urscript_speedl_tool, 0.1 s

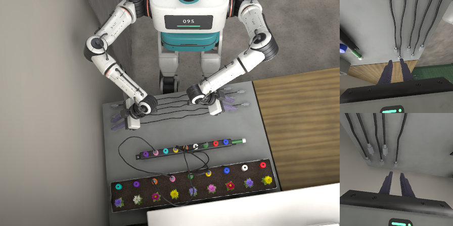R -335 1220 386, -70 70 -10, 13 0 -99, 27. L 205 1204 465, 66 75 11, -19 2 98, 27. Base. Camera 2081, -6 94 34, 100 6 0

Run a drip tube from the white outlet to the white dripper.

speedl(in_tool([0.036, -0.017, 0.033, 0.00, 0.00, 0.00]), a=5) # right
rq_move(201) # right
speedl(in_tool([0.045, 0.011, 0.085, -0.01, -0.16, 0.09]), a=5) # left
rq_move(201) # left
set_base([0.000, 0.000, 0.00])
